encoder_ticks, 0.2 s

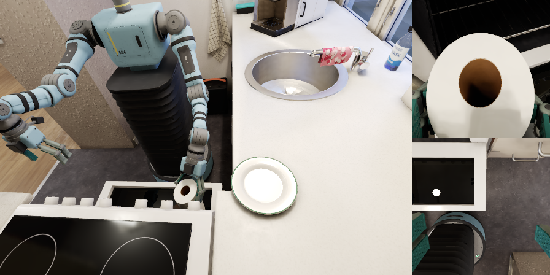R joints 70 0 45 0 -115 0, 553 -213 916, 0 0 -100, 0 -100 0, 120. L joints 29 14 64 33 -55 -31, 592 258 733, 65 -23 -72, -33 -94 0, 81. Torso joints 278. Camera 914 443 1419, -66 -15 -73, -9 99 -12
2841,2048,2564,2048,739,2047,120,2383,2202,2774,2423,1422,1690,81,278

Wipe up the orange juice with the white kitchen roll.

2845,2048,2554,2047,744,2048,120,2407,2214,2723,2442,1443,1672,75,278
